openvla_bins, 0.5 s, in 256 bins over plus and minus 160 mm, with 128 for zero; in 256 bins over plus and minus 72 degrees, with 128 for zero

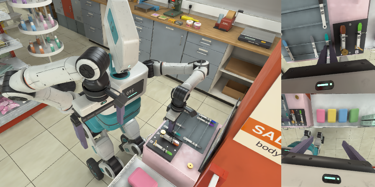R -122 124 568, -6 74 67, -72 43 -54, 128. L 165 192 947, -6 74 67, -60 51 -62, 11. Base. Camera 785, 6 -74 -67

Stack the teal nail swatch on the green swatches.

128 128 128 128 128 128 255 127 115 109 128 128 128 1 128 128 128
